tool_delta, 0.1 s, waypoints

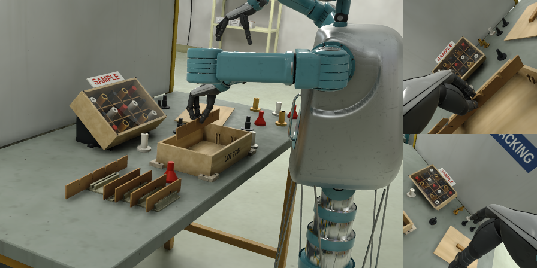R 140 280 2028, 0 100 0, -95 0 31, 96, tips 15 -12 123, 21 106 124, 4 106 125. L 33 497 1722, -6 100 -2, 88 5 -48, 0, tips 16 -40 124, 25 -53 126, 7 -53 125. Base. Camera 628, 2 30 95, 100 -8 0

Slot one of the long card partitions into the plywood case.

R499499499 L505501501500500500500t502481492i497510496m498508496 B500500500
